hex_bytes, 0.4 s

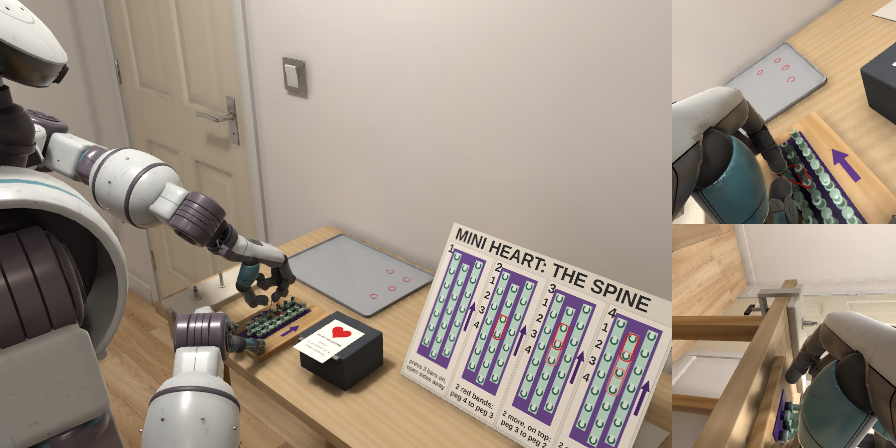R -227 802 1148, 52 62 59, -71 -7 70, 43, tips 13 15 151, 21 103 153, 8 55 93. L -177 775 1232, 3 100 -4, -79 0 -61, 0, tips 24 -46 133, 27 -73 136, 9 -53 88. Camera 832, -2 44 90, 100 5 0

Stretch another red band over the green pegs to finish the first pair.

800801800800800800A8C80080080080080080080080080081B7FB85081C820775FA58078177FD8047E07FE8007F4821
